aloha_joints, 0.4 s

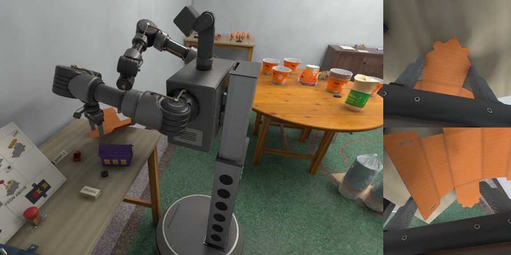R joints 115 -4 -112 109 -67 9 134, 454 -10 128, 18 -7 -98, 90 -38 19, 110. L joints 101 7 -113 81 -70 14 51, 570 88 67, 0 0 -100, 92 -38 0, 77. Torso joints 675. Base. Camera -178 820 712, 26 -80 -54, -94 -33 4
[1.763, 0.120, -1.978, 1.410, -1.225, 0.249, 0.899, 0.70, 2.014, -0.076, -1.951, 1.906, -1.176, 0.151, 2.344, 1.00, 0.675, 0.000, 0.000, 0.000]

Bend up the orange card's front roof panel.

[1.765, 0.122, -1.978, 1.413, -1.225, 0.251, 0.894, 0.67, 2.073, -0.014, -1.961, 1.827, -1.182, 0.233, 2.206, 1.00, 0.675, 0.000, 0.000, 0.000]
